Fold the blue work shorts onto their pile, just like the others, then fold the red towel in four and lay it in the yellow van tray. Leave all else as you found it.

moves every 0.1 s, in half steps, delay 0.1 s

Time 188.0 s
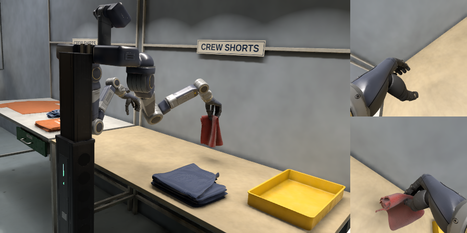C511 R559584677510599510568486572003t511533625i522550625m503552627r487549623l472549609e474575634 L437591723512598512432517429068t515495625i521412625m504412625r487412621l472412609e391602653

hold
R499498498
hold
hold
hold
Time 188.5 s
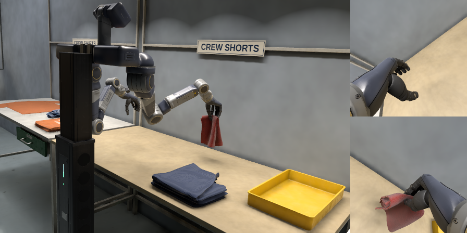C511 R559584677510599510568486572003t511533625i522550625m503552627r487549623l472549609e474575634 L437591723512598512432517429068t515495625i521412625m504412625r487412621l472412609e391602653

hold
hold
hold
hold
hold
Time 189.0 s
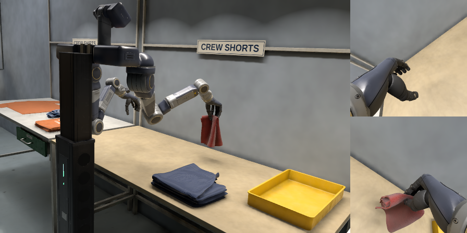C511 R559584677510599510568486572003t511533625i522550625m503552627r487549623l472549609e474575634 L437591723512598512432517429068t515495625i521412625m504412625r487412621l472412609e391602653

hold
hold
hold
hold
hold
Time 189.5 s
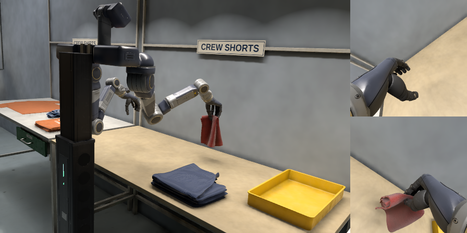C511 R559584677510599510568486572003t511533625i522550625m503552627r487549623l472549609e474575634 L437591723512598512432517429068t515495625i521412625m504412625r487412621l472412609e391602653

hold
hold
hold
hold
hold
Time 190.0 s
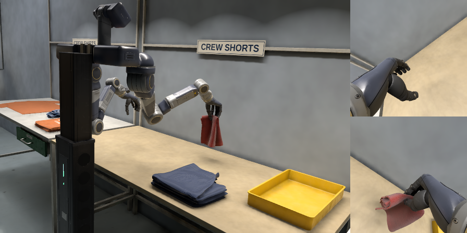C511 R559584677510599510568486572003t511533625i522550625m503552627r487549623l472549609e474575634 L437591723512598512432517429068t515495625i521412625m504412625r487412621l472412609e391602653

hold
hold
B500496500
B500489500
B500481500
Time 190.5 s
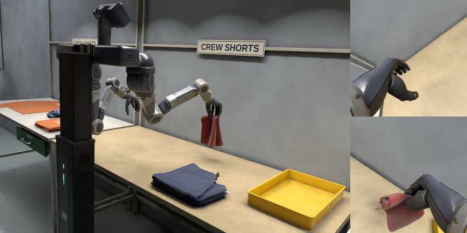C511 R559584677510599510568486572003t511533625i522550625m503552627r487549623l472549609e475575633 L437591723513598512432517429068t515495625i521412625m504412625r487412621l472412609e391602653

R505500493501502502500 B500474500
B500467500
B499460500
B499454500
R499498496 B499449500
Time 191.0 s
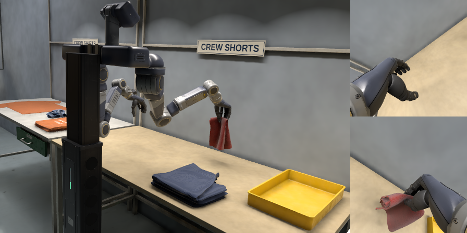C511 R572584665510599510568486572003t511533625i522550625m503552627r487549623l472549609e486575623 L450591710512598512432517429068t515495625i521412625m504412625r487412621l472412609e402602642

B499445500
B499440500
B499437500
B499434500
B499432500
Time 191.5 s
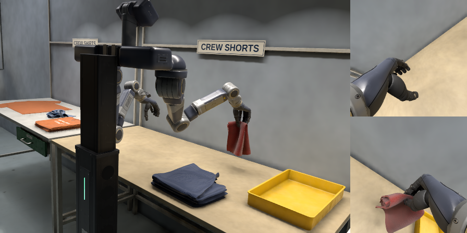C511 R595584642510599510568486572003t511533625i522550625m503552627r487549623l472549609e508575601 L473591688512598512432517429068t515495625i521412625m504412625r487412621l472412609e424602620

B499430500
B499430500
B499431500
B499432500
B499433500
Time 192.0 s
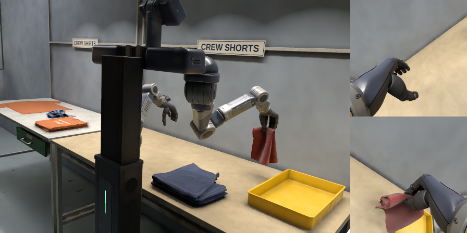C511 R623584615510599510568486572003t511533625i522550625m503552627r487549623l472549609e535575575 L501591661512598512432517429068t515495625i521412625m504412625r487412621l472412609e452602594

B499436500
B500440500
B500444500
B499448500
B499454500
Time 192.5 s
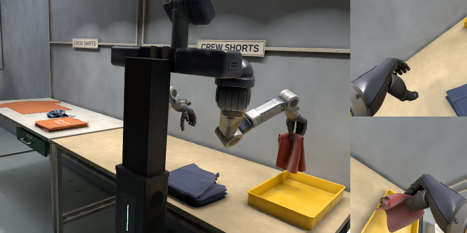C511 R647584592509599510568486572003t511533625i522550625m503552627r487549623l472549609e560575551 L525591637512598513432517429068t515495625i521412625m504412625r487412621l472412609e476602570

B499460500
B500466500
B500473500
B500480500
B499488500
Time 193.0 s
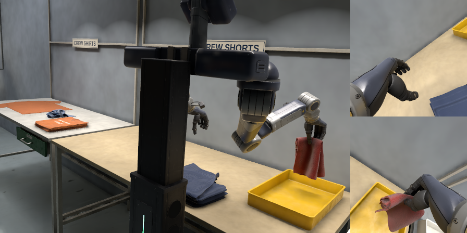C511 R661585578509599510568486572003t511533625i522550625m503552627r487549623l472549609e575575536 L539591624512598513432517429068t515495625i521412625m504412625r487412621l472412609e491602555

B500495500
hold
hold
hold
hold
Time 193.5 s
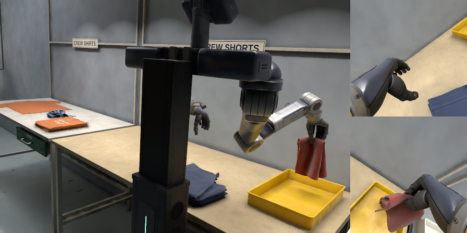C511 R662584577510599510568486572003t511533625i522550625m503552627r487549623l472549609e577575534 L540591623512598512432517429068t515495625i521412625m504412625r487412621l472412609e494602553

hold
hold
hold
hold
hold
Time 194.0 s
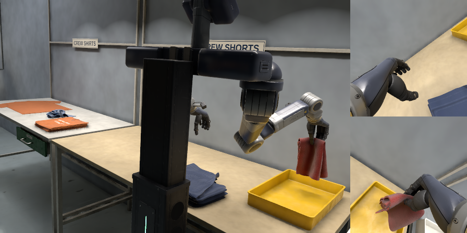C511 R662584577510599510568486572003t511533625i522550625m503552627r487549623l472549609e577575534 L540591623512598512432517429068t515495625i521412625m504412625r487412621l472412609e494602553

hold
hold
hold
hold
hold
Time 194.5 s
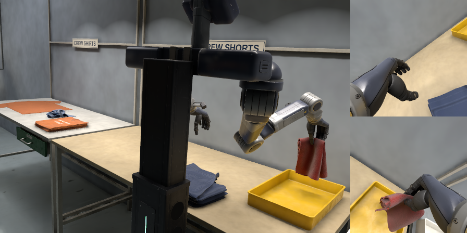C511 R662584577510599510568486572003t511533625i522550625m503552627r487549623l472549609e577575534 L540591623512598512432517429068t515495625i521412625m504412625r487412621l472412609e494602553

hold
hold
hold
hold
hold
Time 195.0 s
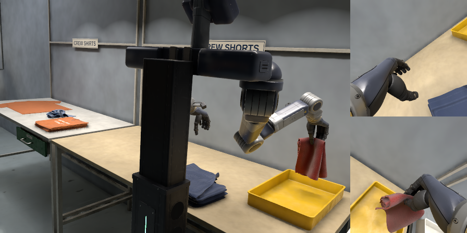C511 R662584577510599510568486572003t511533625i522550625m503552627r487549623l472549609e577575534 L540591623512598512432517429068t515495625i521412625m504412625r487412621l472412609e494602553

hold
hold
hold
hold
hold
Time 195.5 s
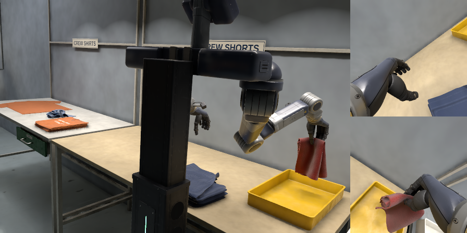C511 R662584577510599510568486572003t511533625i522550625m503552627r487549623l472549609e577575534 L540591623512598512432517429068t515495625i521412625m504412625r487412621l472412609e494602553

hold
hold
hold
hold
hold
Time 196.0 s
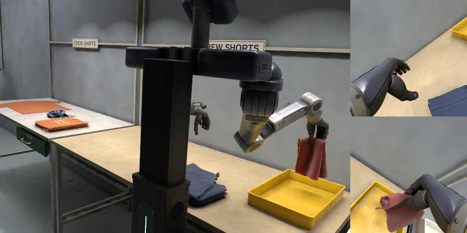C511 R662584577510599510568486572003t511533625i522550625m503552627r487549623l472549609e577575534 L540591623512598512432517429068t515495625i521412625m504412625r487412621l472412609e494602553

hold
hold
hold
hold
hold
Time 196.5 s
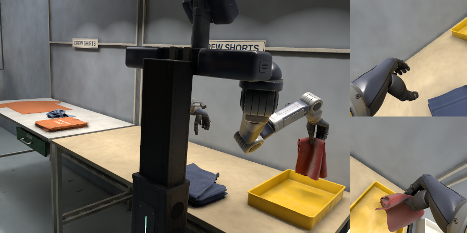C511 R662584577510599510568486572003t511533625i522550625m503552627r487549623l472549609e577575534 L540591623512598512432517429068t515495625i521412625m504412625r487412621l472412609e494602553

hold
hold
R492500491
R485502482
R476504471
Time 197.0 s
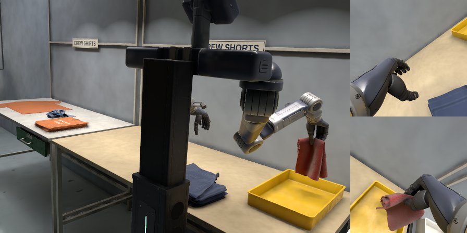C511 R661585576510599510568486572003t511533625i522550625m503552627r487549623l472549609e577576534 L540591623512598512432517429068t515495625i521412625m504412625r487412621l472412609e494602553

R471506465
R466508463498500501500
R466508463
R468510464
R469512463
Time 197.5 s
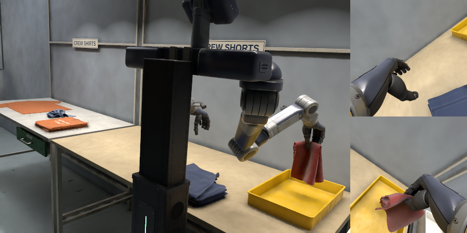C511 R653587567509599510568487572003t511533625i522550625m503552627r487549623l472549609e572582528 L540591623512598512432517429068t515495625i521412625m504412625r487412621l472412609e494602553

R469512463498500501500e478518480
R468512464
R467514467498500501500
R469516466497500503500
R469516466
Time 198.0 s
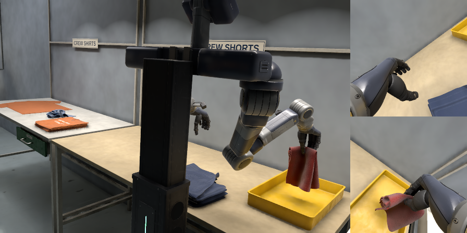C511 R645591558509599509568488572003t511533625i522550625m503552627r487549623l472549609e565588521 L540591623512598512432517429068t515495625i521412625m504412625r487412621l472412609e494602553

R469518466498500504500
R469520466
R470522468497500503500
R472522469497500503500
R473524471498500504500e484518453
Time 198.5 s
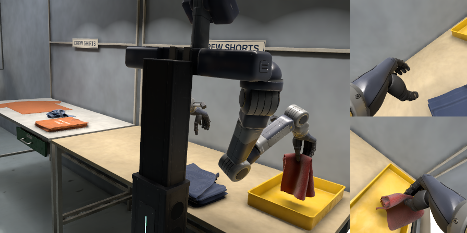C511 R637596549507600506568491572003t511533625i522550625m503552627r487549623l472549609e561595509 L540591623512598512432517429068t515495625i521412625m504412625r487412621l472412609e494602553

R475532474495500504500e486518452
R481536480494500505500
R492538491494500505500
R505538503495500507500
R517532517495500507500
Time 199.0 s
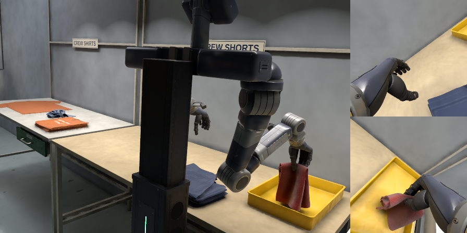C511 R632606545503600502569497573003t511533625i522550625m503551627r487549623l472549609e558599497 L540591623512598512432517429068t515495625i521412625m504412625r487412621l472412609e494602553

R525524526494500505500
R528520531494500505500
R530520530492502506500
R530522530491502508500
R529524528492500506500
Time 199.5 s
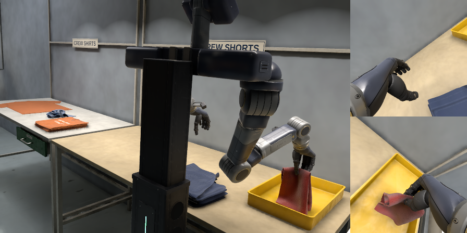C511 R639613552496600496569506572003t511533625i522549625m503551627r487549623l472549609e561595508 L540591623512598512432517429068t515495625i521412625m504412625r487412621l472412609e494602553

R526528525492500506500
R523528525492500506500e518480534
R518524519495500504500e515482527
R512518511497500503500
R504510505
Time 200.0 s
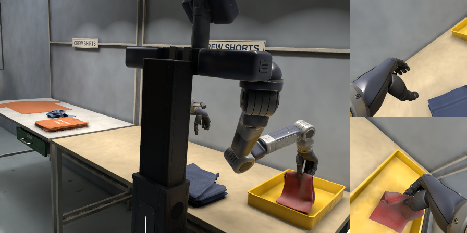C511 R646620559490599489568515572003t511532625i522549625m503551627r487549623l472549609e566590518 L540591623512598512432518429068t515495625i521412625m504412625r487412621l472412609e494602553

hold
hold
hold
hold
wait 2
R505504503498500501500
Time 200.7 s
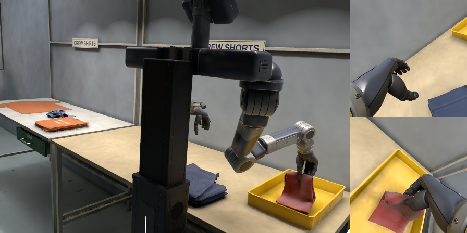C511 R646621559490599489568515572003t511532625i522549625m503551627r487549623l472549609e567590519 L540591623512598512432517429068t515495625i521412625m504412625r487412621l472412609e494602553

R511508509497500503500
R517514514495500504500
R521520519495500504500
R522524520495500504500
R521522522497500505500
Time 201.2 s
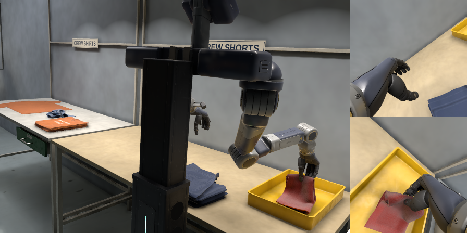C511 R650625563487598485567520571003t511532625i522549625m503551627r487549623l472549609e571587522 L540591623512598512432517429068t515495625i521412625m504412625r487412621l472412609e494602553

R519522520497500505500
R522522520495500504500
R522524520495500504500
R521524522495502504500
R519524520495502504500
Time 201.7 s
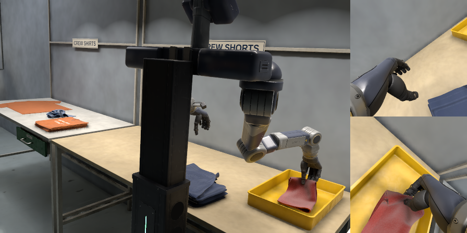C511 R656632569482596481566527570003t511532625i522549625m503551627r487549622l472549609e579582527 L540591623512598512432518429068t515495625i521412625m504412625r487412621l472412609e494602553

R519524520495500504500
R521524519494500505500
R522524520494500505500
R524522522495500504500
R522520520495500504500
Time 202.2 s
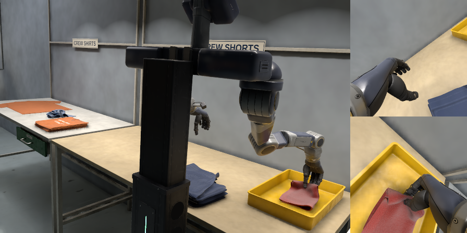C511 R662639575477594475565534568003t511532625i522549625m503551627r487548622l472549609e591575530 L540591623512598512432518429068t515495625i521412625m504412625r487412621l472412609e494602553

R517516517495500504500
R512510511
hold
hold
hold
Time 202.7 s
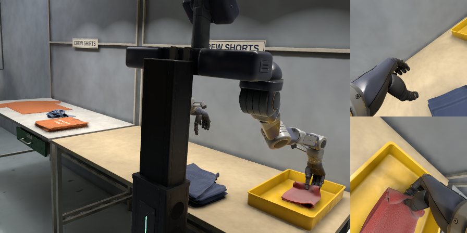C511 R666642579475593473564537567003t511532625i522549625m503551627r487548622l472549609e602568529 L540591623512598512432517429068t515495625i521412625m504412625r487412621l472412609e494602553

hold
R499500498
R497500500
R496498498
hold
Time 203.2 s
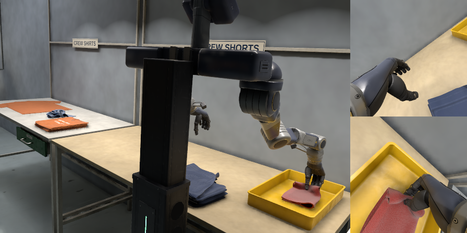C511 R666643579475593473564537567003t511532625i522549625m503551627r487548622l472549609e602568529 L540591623512598512432517429068t515495625i521412625m504412625r487412621l472412609e494602553

R497498497
hold
hold
R501504502
R504508505
R507508505
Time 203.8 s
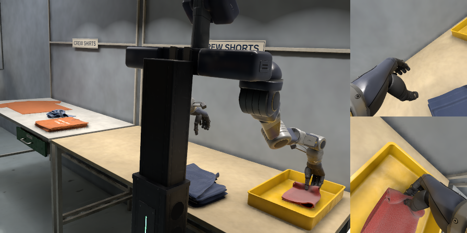C511 R666643579475593473564537567003t511532625i522549625m503551627r487548622l472549609e602568529 L540591623512598512432518429068t515495625i521412625m504412625r487412621l472412609e494602553

R507506505
hold
R500500500
hold
hold
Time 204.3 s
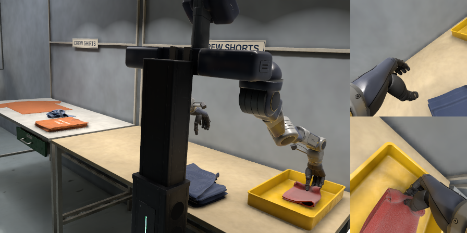C511 R667645581475593473564537567003t511532625i522549625m503551627r487548622l472549609e608564528 L540591623512598512432518429068t515495625i521412625m504412625r487412621l472412609e494602553

R497498497503500497500t508540482r500499499
R500498497506500495500t507530488i498488494m501493495r500504500l499505501
R499500498508500494500t505509497i499505500m501507498r500510500l499512501
R500498500509500492500t504494500i499513500m501513500r500518499l500518500
R500498500512500490500t504491500i499517501m502515499r501516499
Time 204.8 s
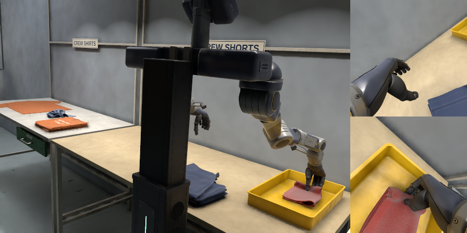C511 R668645581478595477565532569007t511534624i522554626m503557626r487555622l471557610e604567529 L540591623512598512432517429068t515495625i521412625m504412625r487412621l472412609e494602553

R500496500513500487500t504490500i499517498m501513498r501512499l501507499
R501494502514500486500t502492500i500510499m500507499r500505500l501506499
R501494502516500484500t502495500i500502499m500501500e459524501
R500494500517500483500t501497500
R500494500518500485500t500506499i500500501m500501500r500497500l500499500
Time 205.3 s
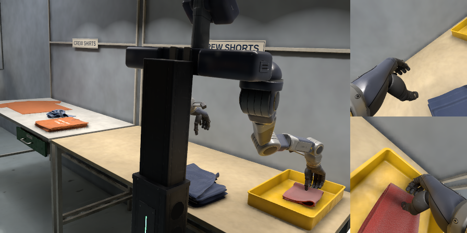C511 R669644582491599490568513572033t516522624i521571625m504570625r487570622l473571609e593575529 L540591623512598512432517429068t515495625i521412625m504412625r487412621l472412609e494602553

R502494499518500485500t500513498i500498499m500500499
R502496499516500484500t499503500i500499500m500499500r500496500l500496500
R501496502514500486500t500505499i500495499m500496499r500496500l500496500
R501496502513500487500t500509498i500493499m500494499l500496500
R502496499509500492500t501509498r500497500
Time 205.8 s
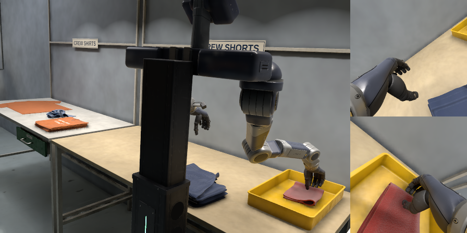C511 R670642583505600505568493573023t516529623i521567625m504567625r487565622l472567609e584582526 L540591623512598512432517429068t515495625i521412625m504412625r487412621l472412609e494602553

Rt500504499i500497500m500497500l500498500
Rt500498501r500497500l500497500
Rt499496502i500501501r500497500
Rt499496502l500498500
Rm500499501r500498500l500498500
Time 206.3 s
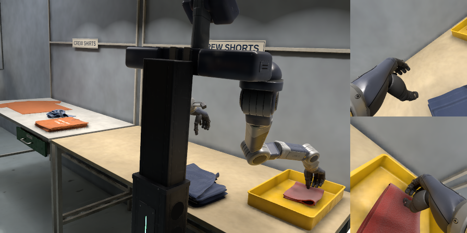C511 R670642584507599508568489572016t515533623i521564625m504564624r487561622l472563609e582584524 L540591623512598512432517429068t515495625i521412625m504412625r487412621l472412609e494602553

Rr500498500l500498500
Rr500498500l500498500
R497502497503500497500t500499500i500499500m500499500r500498500l500498500
R499504496508500491500
R501504494511500488500
R502502499512500490500
R503502503512500490500t500499500
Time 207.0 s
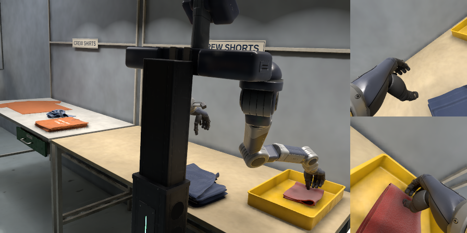C511 R671643583512598513567482572016t515531624i521563625m504562625r487558622l472559609e580586522 L540591623512598512432517429068t515495625i521412625m504412625r487412621l472412609e494602553

R505500506511500488500
R506500508513500487500
R508500506514500488500
R505500503514500488500
R504500505511500488500
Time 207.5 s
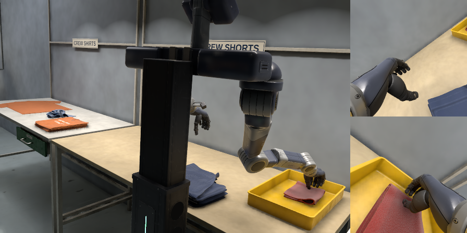C511 R673643586523594524565467569017t515531624i521563625m504562625r487558622l472559609e579589518 L540591623512598512432517429068t515495625i521412625m504412625r487412621l472412609e494602553

R504502505509500489500t500495501i500504500m500505500r500510500l500510500
R504500505509500492500t500493501i500506500m500507500r500511500l500511500
R503500500506500495500t500492501m500506500
Rt500493500l500504500
hold
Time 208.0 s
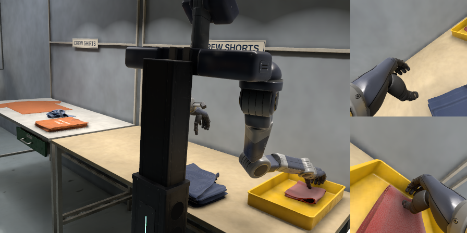C511 R674642587530590532562456565026t516527624i521568625m504568625r487568622l472569609e580592513 L540591623512598512432518429068t515495625i521412625m504412625r487412621l472412609e494602553

Rt499494501
Rt498495501
R497498500t498484501i500509500m500509500r500510500l501510500
R496488498t498473499i500518500m500516500r500513500l500518500
R496476498t499461497i500525500m500520501r500520501l499523497
R493468495498500501500t500458493i500523501m500525500r500524500l500522494
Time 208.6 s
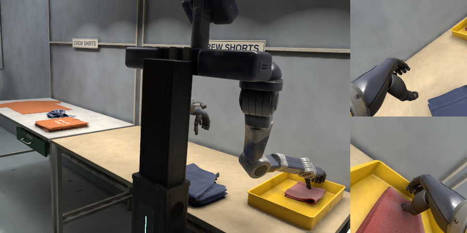C511 R675641587531590532562456565045t515516624i521577625m504577625r487577622l472580610e579592513 L540591623512598512432517429068t515495625i521412625m504412625r487412621l472412609e494602553

R489452491497500503500t501466491i500520499m500523500r500525499l500516493e477494516
R483432483497500503500t502479491i500513498e470494517
R475422476497500505500t501501500
R469424469495500507500t500512505
R465428464492500506500t500515507
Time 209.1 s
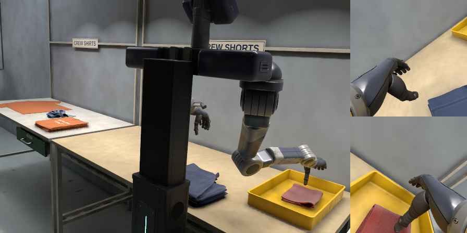C511 R671626584528591530563459566096t516472616i521605624m504606626r487607621l472601604e572591516 L540591623512598512432517429068t515495625i521412625m504412625r487412621l472412609e494602553

R464432463492500506500t499510505
R461436460494500505500
R456442456494500508500
R453446453494500508500e482502494
R451450450492500506500e482502494
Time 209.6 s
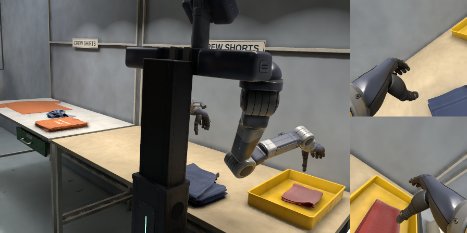C511 R660608573523594524565466568096t515487623i521606624m504606626r487607621l473601604e566593513 L540591623512598512432517429068t515495625i521412625m504412625r487412621l472412609e494602553

R448454450492498506500
R446458448494498508500
R447462446494500508500
R445464444492500506500
R449468451494498505500
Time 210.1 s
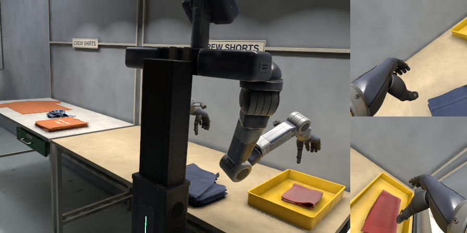C511 R646596559518597519567474570096t515488623i521606624m504606626r487607621l473601604e561595508 L540591623512598512432517429068t515495625i521412625m504412625r487412621l472412609e494602553

R461476462497498505500
R475486476
R489494491497500503500
R497498497498500501500
hold
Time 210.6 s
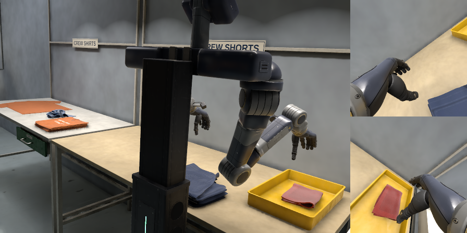C511 R638591551515598515567479571096t515488623i521606624m504606626r487607621l472601604e560597505 L540591623512598512432517429068t515495625i521412625m504412625r487412621l472412609e494602553

hold
hold
hold
hold
hold
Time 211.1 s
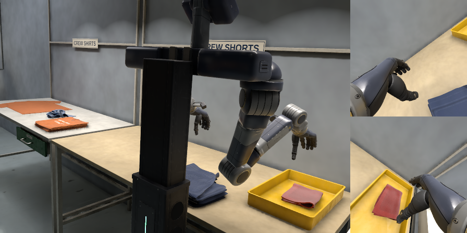C511 R638591551514598515567479571096t515488623i521606624m504606626r487607621l472601604e560597505 L540591623512598512432518429068t515495625i521412625m504412625r487412621l472412609e494602553

hold
hold
hold
hold
hold
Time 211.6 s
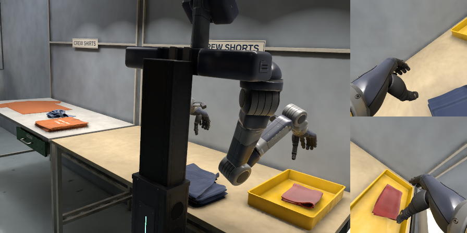C511 R638591551514598515567479571096t515488623i521606624m504606626r487607621l472601604e560597505 L540591623512598512432517429068t515495625i521412625m504412625r487412621l472412609e494602553

done
